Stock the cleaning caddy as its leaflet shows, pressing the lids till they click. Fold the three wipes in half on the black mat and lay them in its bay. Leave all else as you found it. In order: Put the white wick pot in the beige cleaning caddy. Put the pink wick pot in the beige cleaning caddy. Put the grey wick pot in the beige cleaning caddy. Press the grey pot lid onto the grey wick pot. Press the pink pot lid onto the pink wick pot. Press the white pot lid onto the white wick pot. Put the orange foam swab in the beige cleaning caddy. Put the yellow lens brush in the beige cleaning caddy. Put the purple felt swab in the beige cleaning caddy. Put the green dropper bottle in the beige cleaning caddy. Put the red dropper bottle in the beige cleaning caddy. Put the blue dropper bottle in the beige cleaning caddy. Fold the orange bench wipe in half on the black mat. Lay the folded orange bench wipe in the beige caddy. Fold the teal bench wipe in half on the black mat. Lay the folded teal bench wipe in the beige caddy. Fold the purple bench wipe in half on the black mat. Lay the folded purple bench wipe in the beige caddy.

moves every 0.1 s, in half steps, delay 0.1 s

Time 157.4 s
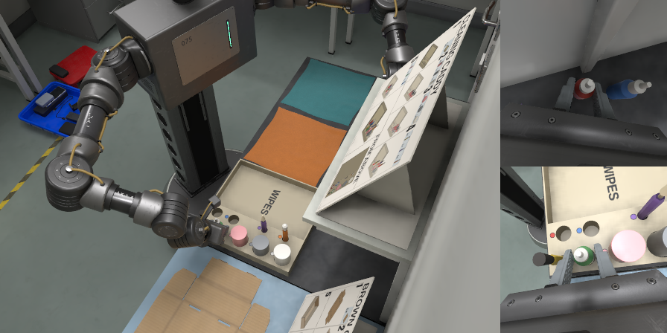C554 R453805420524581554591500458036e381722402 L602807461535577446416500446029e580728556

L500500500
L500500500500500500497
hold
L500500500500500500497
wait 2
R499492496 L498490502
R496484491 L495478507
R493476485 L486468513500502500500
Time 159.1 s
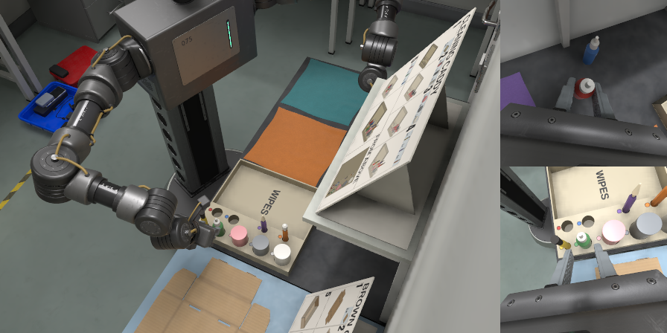C554 R448791411527581551588500453036e376715404 L578793473528576442409500458029e582719568

R469444457496528503500 L401486495500520500500
R472450463498526500500e454476515 L402488486500520500500e491484453
R477458468498522500500 L401490483500520500500e486478448
R483470477498516500500 L400490481500520500500e482480436
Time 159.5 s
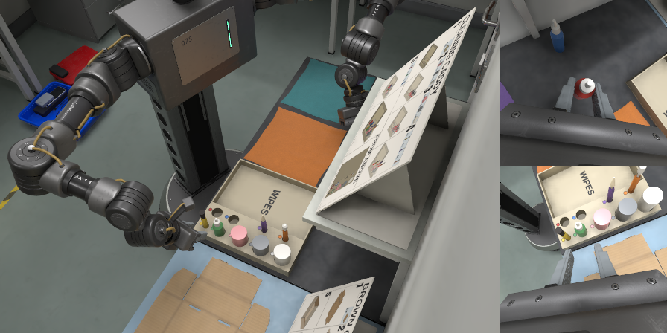C554 R442780403536582544578500437036e366710406 L558790472519576438404500470029e581716563

R489482486500510502500 L400492481502520500500e480486437
R495490493500504500500 L402488480500522500500e477486435
L402490480500522502500
R500500500 L405490482500520502500
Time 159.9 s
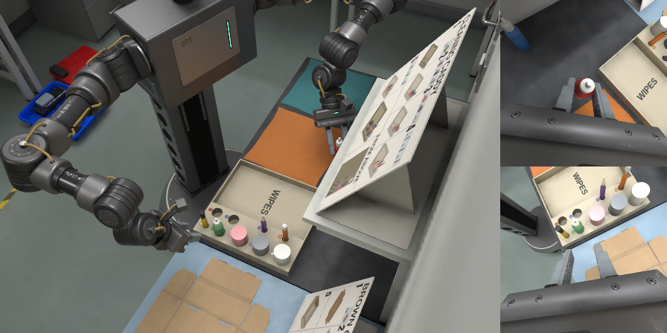C554 R440776400538583541574500433036e362708407 L538788468510576436401500485029e577712550

L400490481500520500500
L402492478500520500500
L404494476500520500500
L405494474500520500500
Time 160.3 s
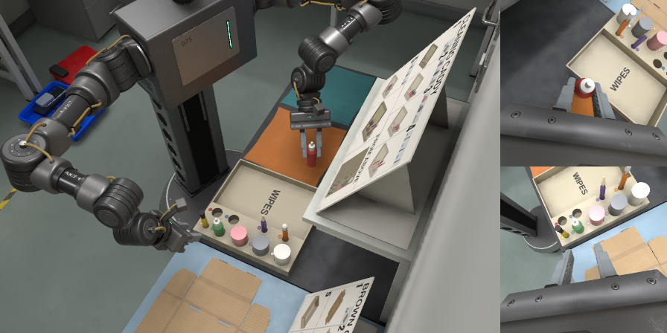C554 R440776400538583541574500433036e362708407 L517786463501577436400500499029e570710535

L405496474500520500500e450490432
L407498471500520500500e446496433
L406500467500520500500e447498439
L408502465500520502500
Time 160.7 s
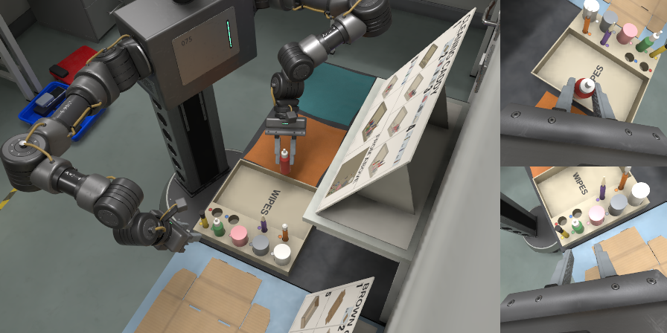C554 R440776400538583541574500433036e362708407 L498786457492577436401501513029e560708521

L407502463500520502500
L409504463500520500500
L411504462500520500500
L411504460498520500500
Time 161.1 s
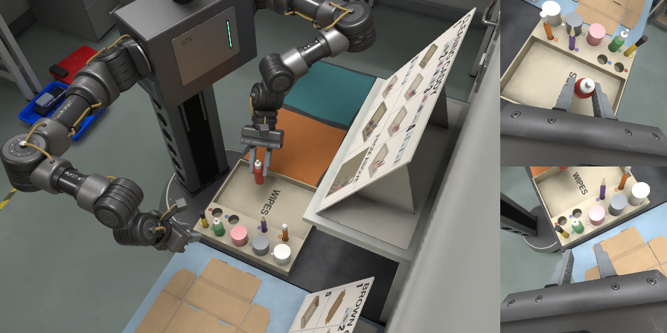C554 R440776400538583541574500433036e362708407 L479787449483577439404500527029e549710509

L411504460498520500500e441514456
L411506460500520500500e437508459
L413506460500520500500
L428514463500516500500
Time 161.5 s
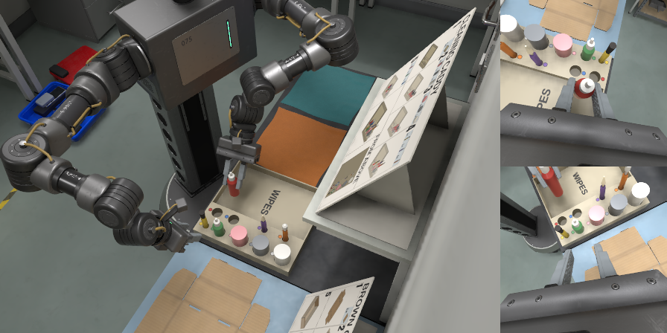C554 R440776400538583541574500433036e362708407 L461788441474577441408500540029e536713500

L443522466498510500500
L464530472
L479532478
L491530487
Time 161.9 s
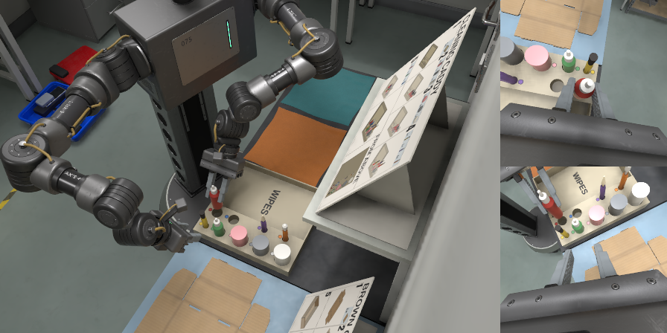C554 R440776400538583541574500433036e362708407 L450793434471577443411500546029e527718494

L497522496
L500514502
L502504502500500500500
hold
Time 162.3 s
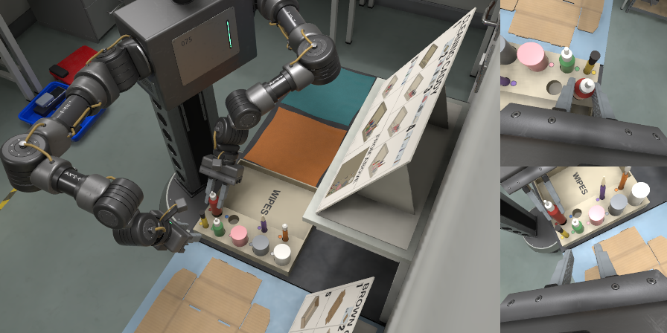C554 R440776400538583541574500433036e362708407 L449797433471577443411500546029e525723493

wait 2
L500504500
L500508498
L500510500
L500508500
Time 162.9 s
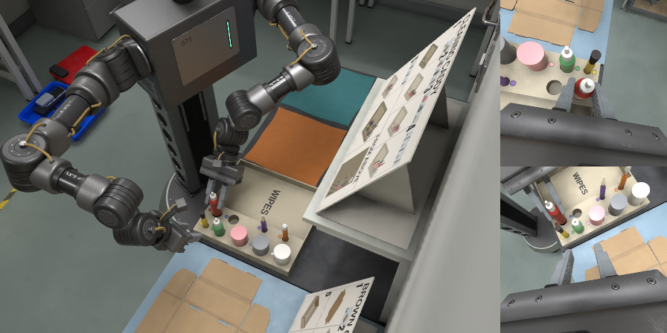C554 R440776400538583541574500433036e362708407 L450798432471577443411500546029e525723493

L500508500
L500508500
hold
L500502502
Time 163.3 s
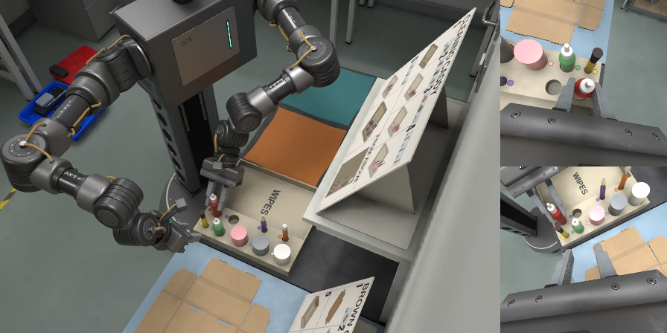C554 R440776400538583541574500433036e362708407 L449800432471577443411500546029e525725493

hold
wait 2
L500506500
L500512500
L500514500
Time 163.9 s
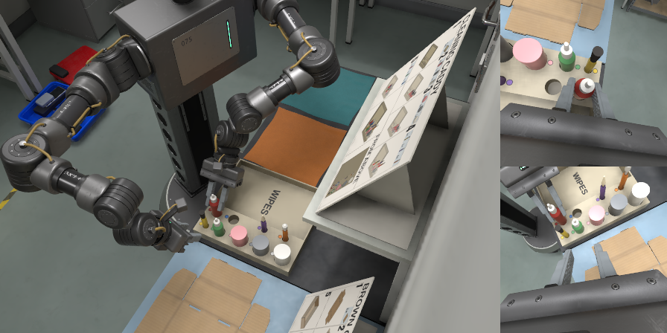C554 R440776400538583541574500433036e362708407 L449800432471577443411500546029e525725493

L500514500
L500514502
L500514502
hold
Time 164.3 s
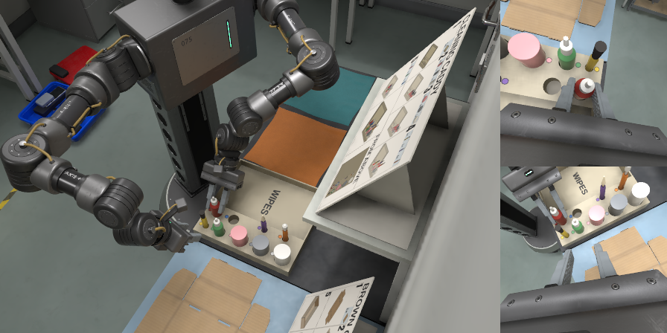C554 R440776400538583541574500433036e362708407 L449804432471577443411500546029e525728493

hold
L500500500
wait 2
L500500500500500500511
hold
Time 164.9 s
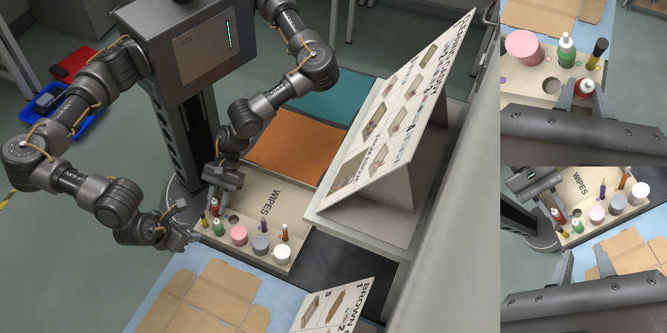C554 R440776400538583541574500433036e362708407 L449805432471577443411500546029e525729493

hold
hold
hold
hold
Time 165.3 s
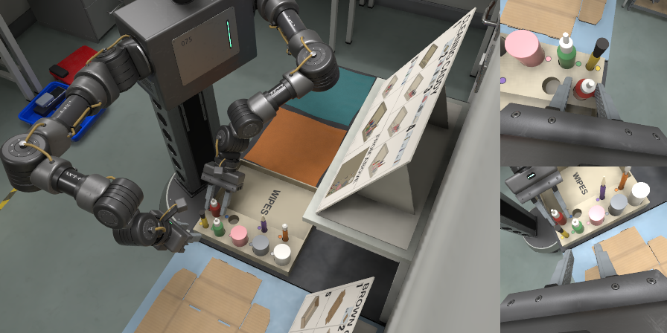C554 R440776400538583541574500433036e362708407 L449805432471577443411500546040e525729493

L503490507
L507480515
L512470522
L513466526
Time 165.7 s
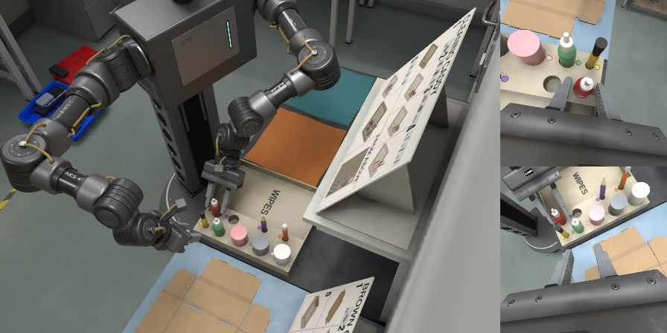C554 R440776400538583541574500433036e362708407 L450803434471577443411500546040e526727494

L517464527
L519466527
L514478520
hold
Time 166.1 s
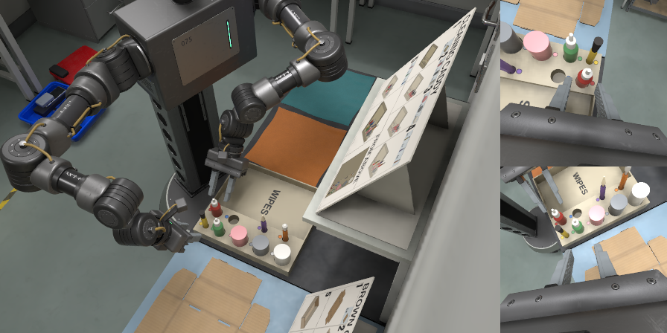C554 R440776400538583541574500433036e362708407 L453796439471577443411500546040e530722496

hold
hold
hold
L527490515500494500500
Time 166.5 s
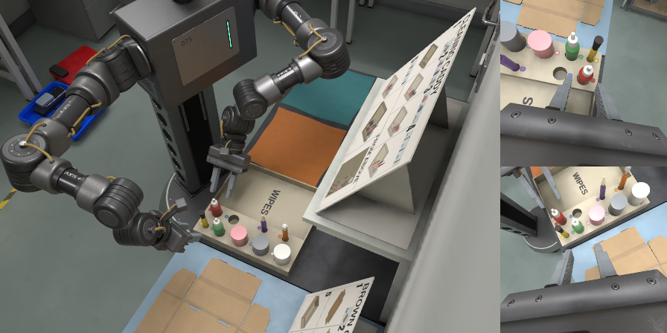C554 R440776400538583541574500433036e362708407 L454795440471577443411500546040e531721496

L556482528500488500503
L582482533498484500500e558472536
L588488532498482500500
L592492533500482500500
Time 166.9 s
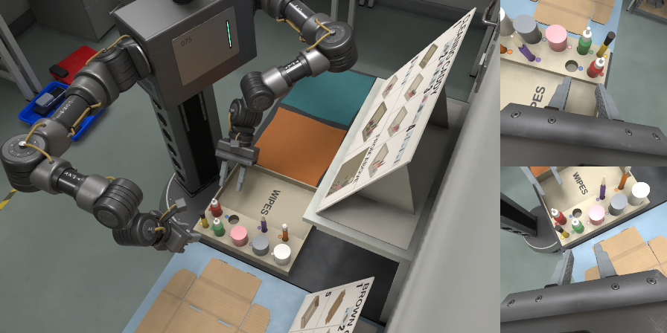C554 R440776400538583541574500433036e362708407 L464792444475576440408500540043e538717501

L592492533500482500500
L594492533500482500500
L592494531500482500500
L594494531500480500503
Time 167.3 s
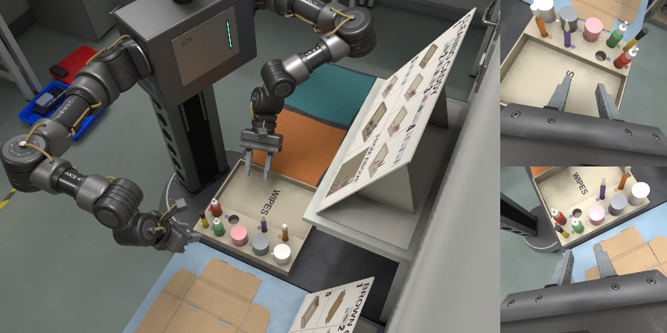C554 R440776400538583541574500433036e362708407 L482791451482576437404500527043e551715511

L593496529500480500500e555490561
L593496527498482500500e553492563
L594498524498482500500
L596500522498482500500
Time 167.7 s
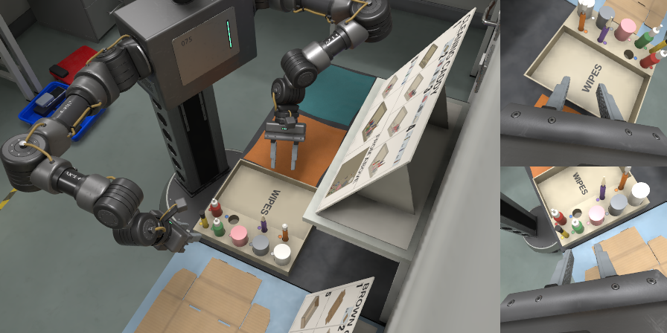C554 R440776400538583541574500433036e362708407 L501790457491576435401500514046e563713523

L598502520498480500500
L597504516498480498500
L596506514498480498500
L596508512498482498500e531508565
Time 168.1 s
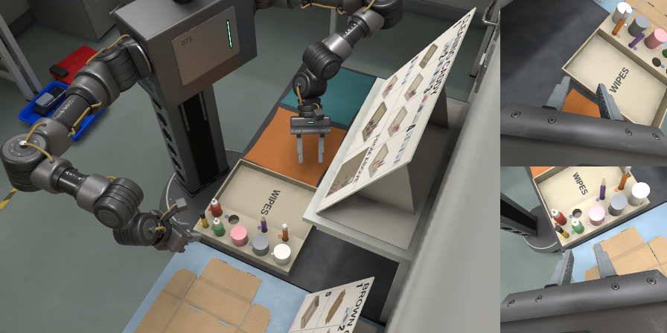C554 R441776400538583541574500433036e362708407 L521790462500574433400500501046e573715538

L598510510498482500500e528510562
L599510507498482500500
L597512508498480500500
L599510507498480498500
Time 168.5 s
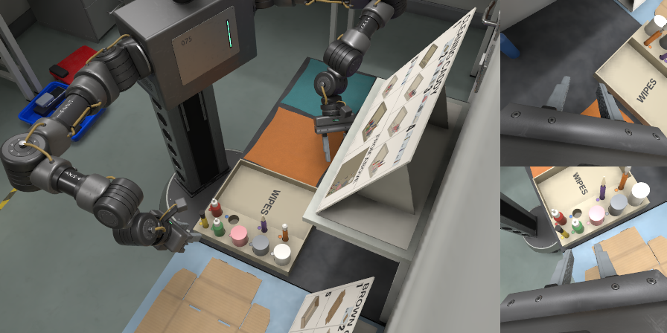C554 R440776400538583541574500433036e362708407 L541792464508574433401500488046e578718552

L597510508498482498503
L597510508496482499500
L597510508496480499500
L597510506496480499500
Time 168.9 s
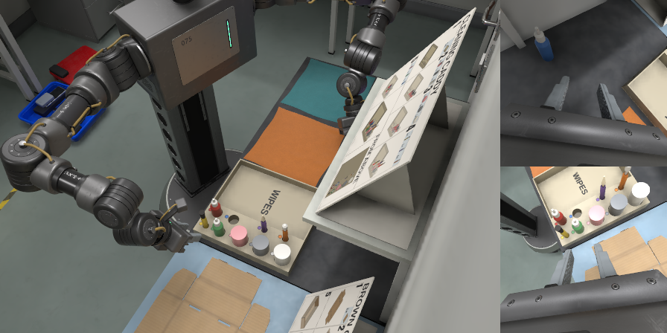C554 R440776400538583541574500433036e362708407 L561794465518572433403500475049e581722562

L592510501498482500500e504506520
L575512486498488500500e502504500
L555514469498492498500
L535516461
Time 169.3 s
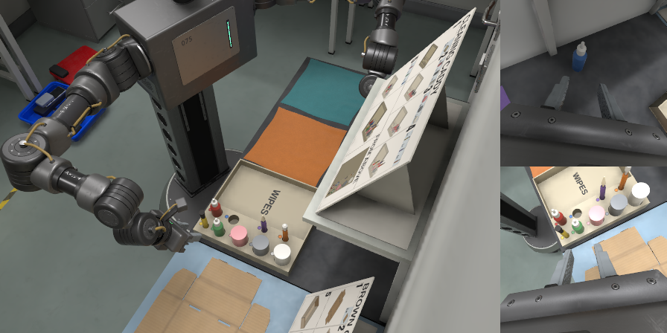C554 R441776400538583541574500433036e362708407 L580796465526571434407500463049e582724566

L523514459
L514510467
L509506474
L506502487500500500500
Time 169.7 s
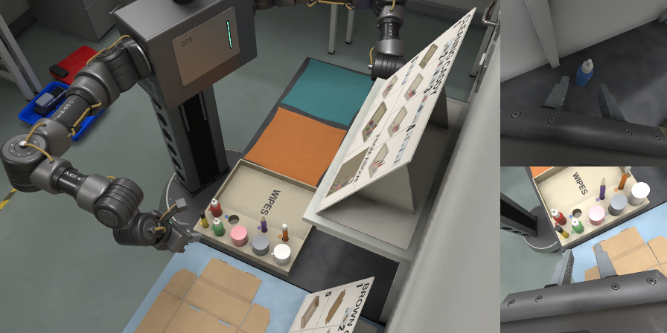C554 R440776400538583541574500433036e362708407 L586799457527571435408500462049e581726560

L501502496
hold
hold
hold
L503506495
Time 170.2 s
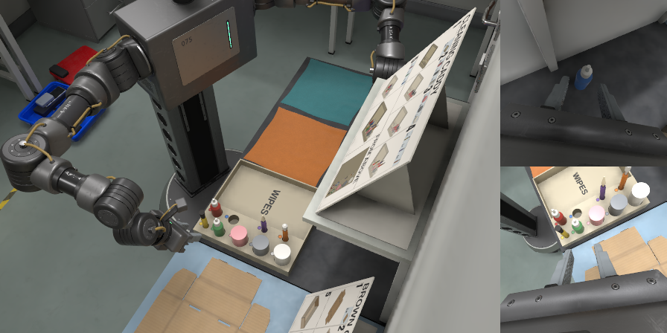C554 R440776400538583541574500433036e362708407 L586800456527571435408500462049e581727558

L504512489500500500497
L505518485
L505518483
L507518482
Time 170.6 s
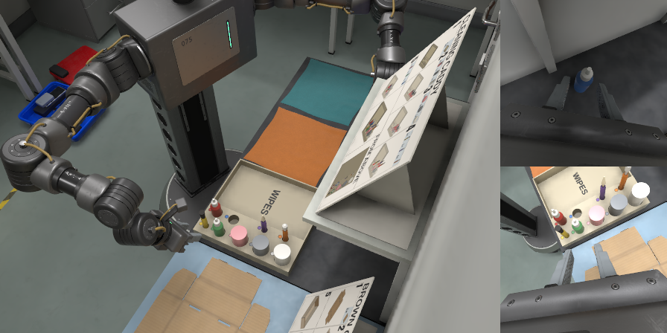C554 R440776400538583541574500433036e362708407 L587803453527571435408500462046e580728556

L509518482
L507518484
L506514487
L502508491
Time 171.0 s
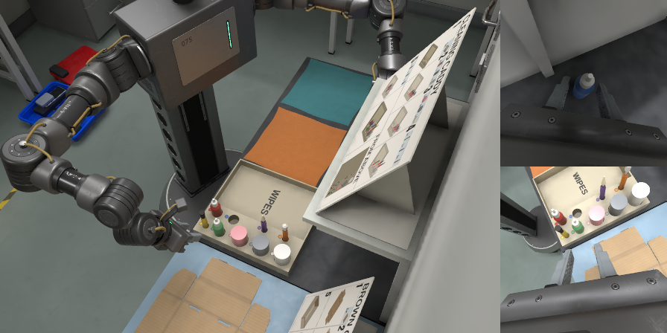C554 R440776400538583541574500433036e362708407 L589806450527571435408500462046e579731553

hold
hold
hold
L500498502500500500497
hold
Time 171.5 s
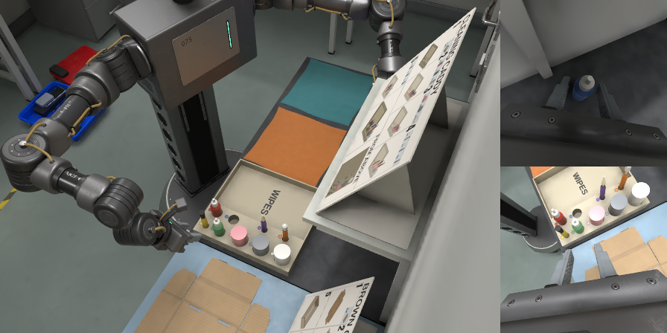C554 R440776400538583541574500433036e362708407 L589807449527571435408500462046e578732552

L500500500500500500497
L500500500500500500497
hold
L500500500500500500497
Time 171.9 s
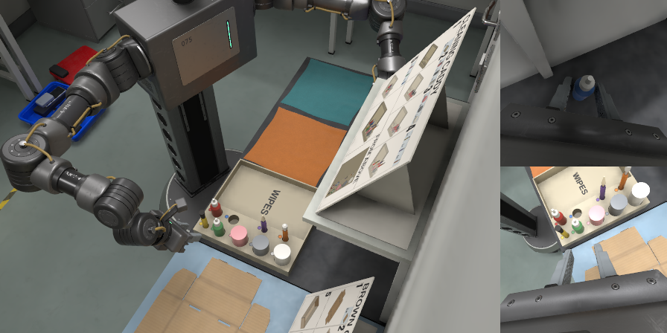C554 R440776400538583541574500433036e362708407 L589807449527571435408500462040e578732552

hold
L500500500500500500497
hold
L500500500500500500497
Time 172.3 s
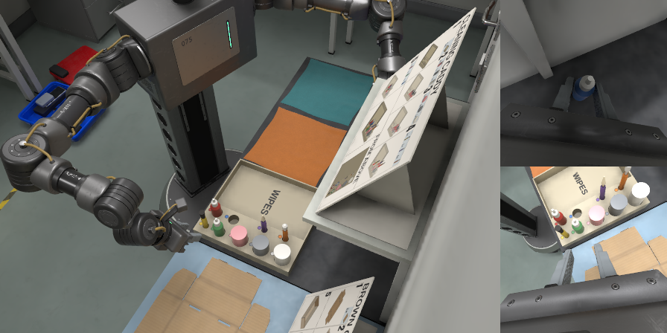C554 R440776400538583541574500433036e362708407 L589807449527571435408500462034e578732552

hold
L500500500500500500497
hold
L500498500500500500497
hold
L500500500500500500497
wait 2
L499490504
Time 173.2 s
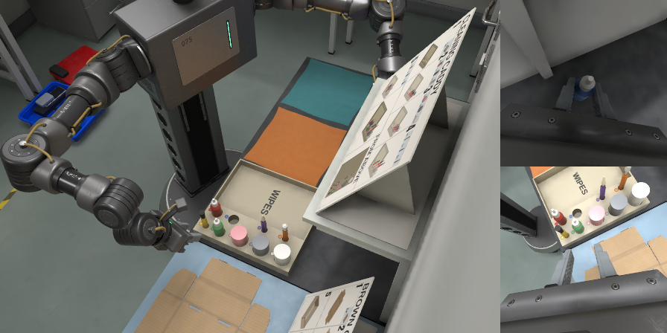C554 R440776400538583541574500433036e362708407 L589807449527571435408500462029e578732551

L495478507
L486468513
L476464521500504500500
L457464531500508500500e510470529
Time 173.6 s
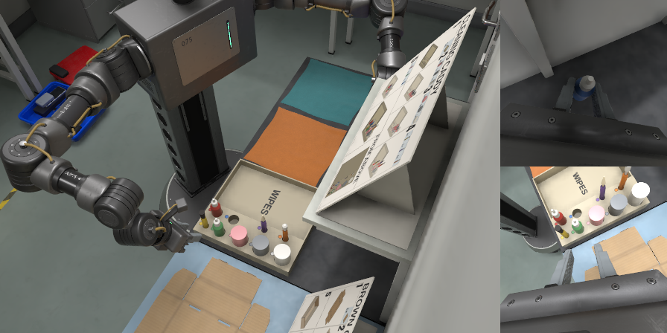C554 R440776400538583541574500433036e362708407 L587803451527571435407500462029e579730553

L442464538500510500500
L428466540500512500500
L422468538500514500500
L416472529500516500500
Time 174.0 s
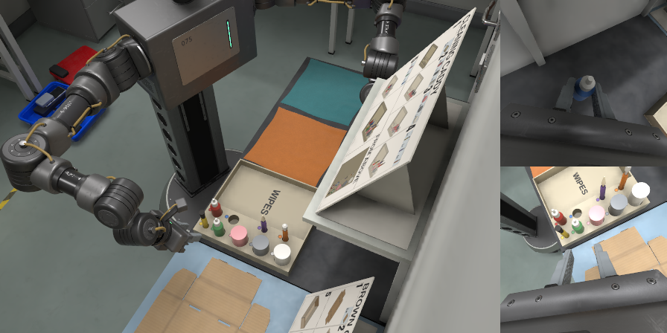C554 R440776400538583541574500433036e362708407 L575795458522571433405500469029e581724560

L410474518500516500500
L407480504500518502500e495480476
L405486494500518502500
L406488486500518500500
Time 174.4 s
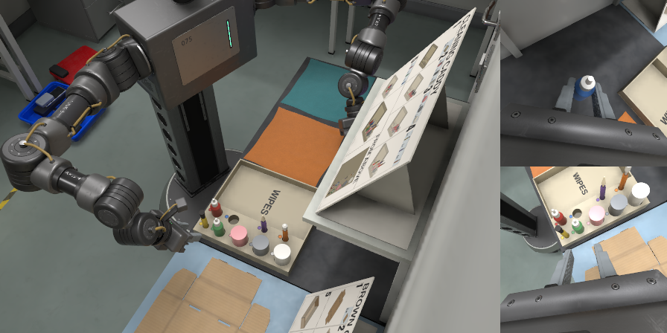C554 R440776400538583541574500433036e362708407 L556791461514571430402500481029e581721560

L403490484500520500500
L405490484500520500500
L405490484500520500500
L405490482500520500500e473482434
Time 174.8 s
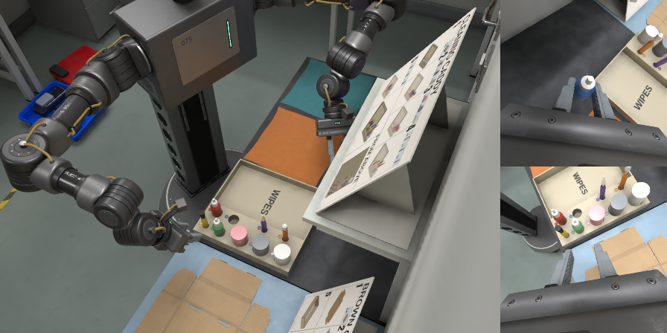C554 R440776400538583541574500433036e362708407 L537789458504570429400500494029e578719550

L404490480500518500500e469484435
L404492480500518502500e467488437
L406494477500520502500
L408496475500520500500
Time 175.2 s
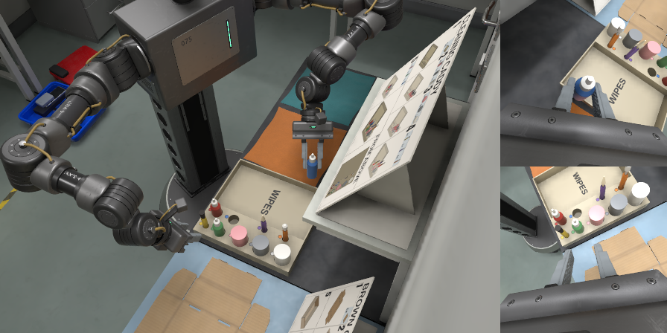C554 R440776400538583541574500433036e362708407 L517787453495571429400500507029e572716537

L409496471500520500500
L410498468500520500500
L408500467500520500500
L410502465500520500500
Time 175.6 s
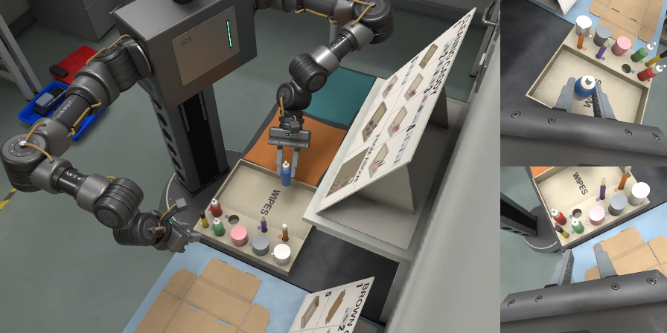C554 R440776400538583541574500433036e362708407 L498786447485571431402500521029e564717524

L411502462500518500500e446504441
L415504459500518500500e444506444
L415504459500520500500e445510449
L414504458500520500500e444512454
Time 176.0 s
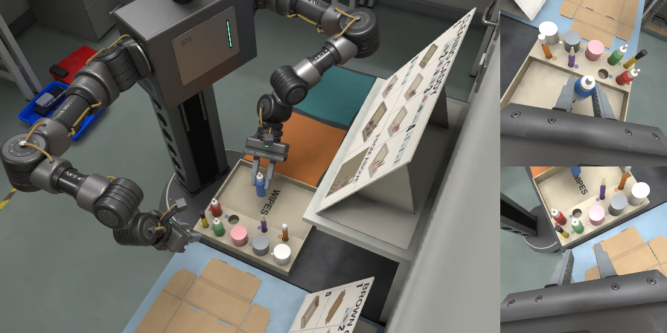C554 R440776400538583541574500433036e362708407 L480787439476571434406500534029e553718512

L419504459498518500500e442508454
L434514462498514500500e450516463
L449524467500510502500
L470530471
